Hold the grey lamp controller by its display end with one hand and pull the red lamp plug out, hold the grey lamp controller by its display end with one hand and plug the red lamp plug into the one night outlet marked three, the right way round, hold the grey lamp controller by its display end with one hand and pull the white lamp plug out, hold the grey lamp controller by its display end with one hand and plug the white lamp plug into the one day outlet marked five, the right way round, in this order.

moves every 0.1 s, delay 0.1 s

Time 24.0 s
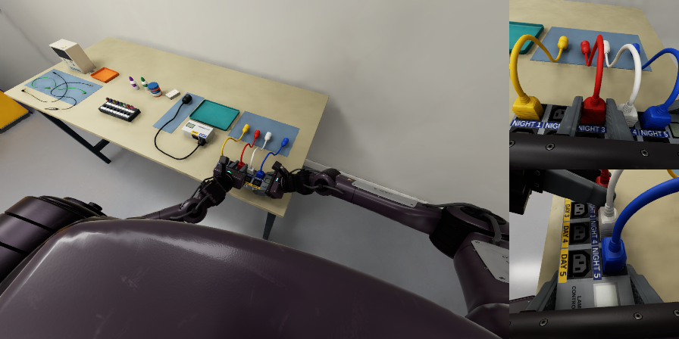C560 R507669331432567531542500591075e604589263 L490655346536549579591500458029e398603259

hold
L500507499
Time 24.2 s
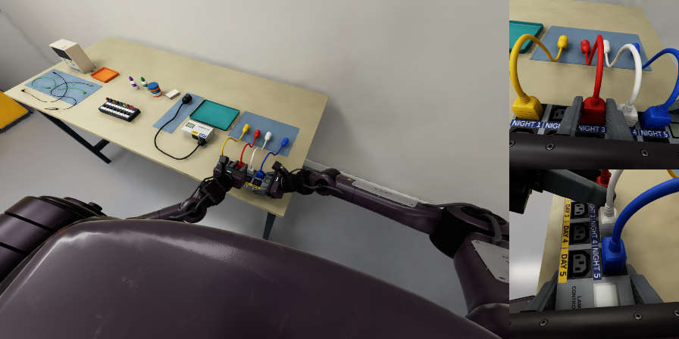C560 R507669330432567531542500591075e604589263 L490655346536550579591500458029e397603259

L500512499
L500518499498500501500
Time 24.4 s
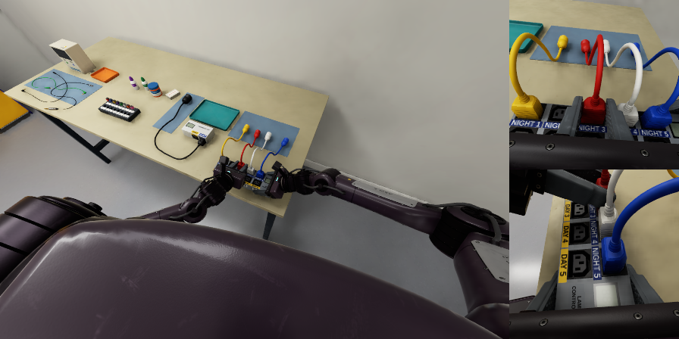C560 R507669331432567531542500591075e604589263 L490656346536549579591500458029e398603259

L500522498497501502500
R501504499 L500523498
